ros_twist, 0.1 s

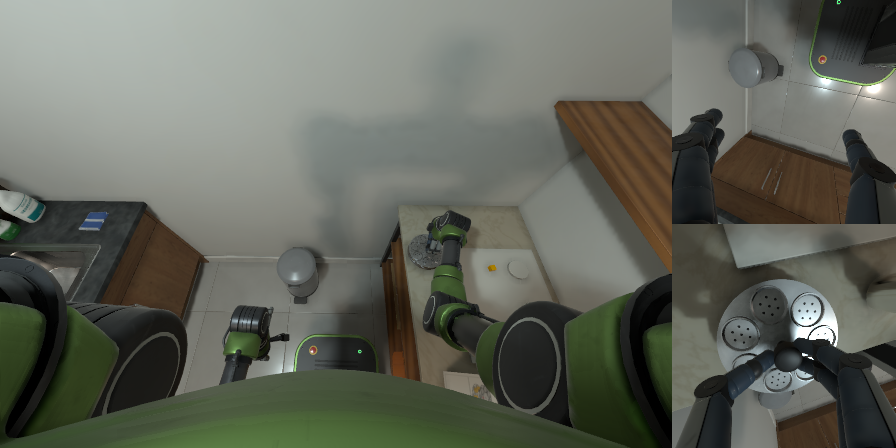R 530 -383 895, -19 3 -98, -97 11 19, 19, tips 0 -17 143, 12 19 146, -12 19 146. L 172 232 953, 28 9 -96, -96 -7 -28, 126, tips 0 75 145, 12 -74 147, -12 -74 147. Base. Camera 96 2 1821, 50 1 -87, 3 -100 0

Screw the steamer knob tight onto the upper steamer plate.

right_twist: {linear: {x: 0.001, y: -0.001, z: 0.004}, angular: {x: 0.00, y: 0.00, z: 0.00}}
right_gripper: {position: 0.022}
right_thumb: {thumb_x: 0.000, thumb_y: -0.009, thumb_z: 0.002}
right_index: {index_x: 0.000, index_y: 0.019, index_z: 0.001}
right_middle: {middle_x: 0.000, middle_y: 0.020, middle_z: 0.001}
left_twist: {linear: {x: 0.000, y: 0.000, z: 0.000}, angular: {x: 0.00, y: 0.00, z: 0.00}}
left_gripper: {position: 0.126}
left_thumb: {thumb_x: 0.000, thumb_y: 0.000, thumb_z: 0.000}
left_index: {index_x: 0.000, index_y: 0.000, index_z: 0.000}
left_middle: {middle_x: 0.000, middle_y: 0.000, middle_z: 0.000}
cmd_vel: {linear: {x: 0.000, y: 0.000}, angular: {z: 0.00}}
